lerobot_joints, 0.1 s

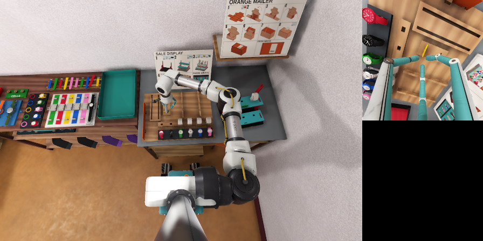R joints 79 10 -97 68 -98 78 -113, 541 79 89, -1 -1 -100, 99 -11 -1, 22, tips 0 -17 200, 15 9 199, -15 8 199. Torso joints 457. Base. Camera 37 -5 1156, 36 0 -93, -2 -100 0
{"j1.pos": 78.5, "j2.pos": 9.6, "j3.pos": -97.2, "j4.pos": 68.2, "j5.pos": -97.6, "j6.pos": 78.0, "j7.pos": -113.2, "grip.pos": 12, "thumb_x.pos": 0.0, "thumb_y.pos": -17.2, "thumb_z.pos": 199.5, "index_x.pos": 14.8, "index_y.pos": 8.6, "index_z.pos": 199.5, "middle_x.pos": -15.0, "middle_y.pos": 8.3, "middle_z.pos": 199.1, "t1.pos": 456.6, "forward.pos": 0.0, "left.pos": 0.0, "turn_left.pos": 0.0}

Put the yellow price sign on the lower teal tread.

{"j1.pos": 77.2, "j2.pos": 6.7, "j3.pos": -97.8, "j4.pos": 64.3, "j5.pos": -98.2, "j6.pos": 76.1, "j7.pos": -121.9, "grip.pos": 12, "thumb_x.pos": 0.0, "thumb_y.pos": -17.2, "thumb_z.pos": 199.5, "index_x.pos": 14.9, "index_y.pos": 8.5, "index_z.pos": 199.5, "middle_x.pos": -15.2, "middle_y.pos": 8.3, "middle_z.pos": 199.1, "t1.pos": 456.7, "forward.pos": 0.0, "left.pos": -0.2, "turn_left.pos": 0.0}
